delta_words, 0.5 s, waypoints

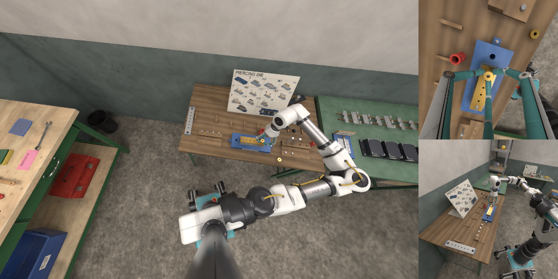R 350 864 339, 0 100 0, -36 -1 -93, 21, tips 0 -17 199, 14 9 199, -15 9 199. Base. Camera 938, 0 93 37, 100 1 0

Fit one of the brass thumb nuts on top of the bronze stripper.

R right 0 cw 71 close 15t500509497i486492495m512491495 B500500500
